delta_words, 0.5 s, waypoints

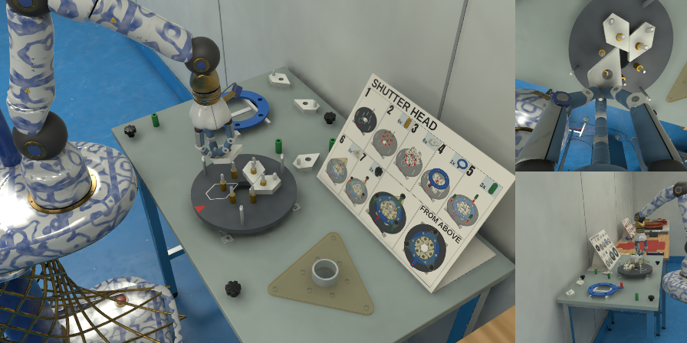R -133 826 946, 1 100 1, 35 0 -94, 5, tips 0 -12 146, 9 5 147, -8 5 146. Base. Camera 994, -3 69 73, 100 4 0

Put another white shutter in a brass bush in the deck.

R left 19 down 28 near 21 tipnear 1 cw 1 close 5t500510495i486492492m513493492 B500500500
